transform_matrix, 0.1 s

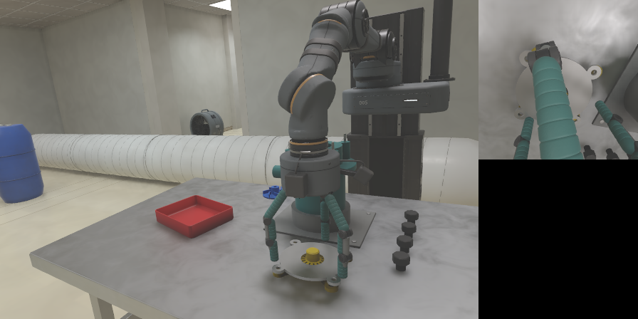R 704 0 779, 0 0 -100, -49 -87 0, 128. Camera 1204 192 1104, -81 -54 -23, -54 84 -9
matrix: 0.870 -0.494 -0.003 0.704 -0.494 -0.870 -0.001 0.000 -0.002 0.002 -1.000 0.779; gripper: 0.128

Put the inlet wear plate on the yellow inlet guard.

matrix: 0.869 -0.494 -0.004 0.702 -0.494 -0.869 0.000 0.000 -0.003 0.002 -1.000 0.778
